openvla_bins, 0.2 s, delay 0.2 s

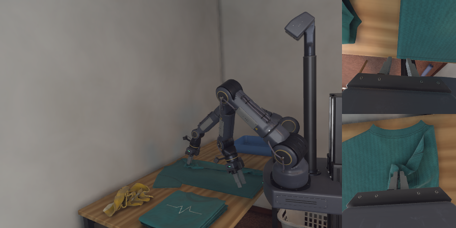R 125 329 1831, -23 90 36, 60 -16 79, 5. L 356 350 1352, 35 93 -7, 59 -17 79, 40. Base. Camera 1404, -8 -99 -15

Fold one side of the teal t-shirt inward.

126 123 127 126 128 129 16 128 128 128 128 128 128 93 128 128 128
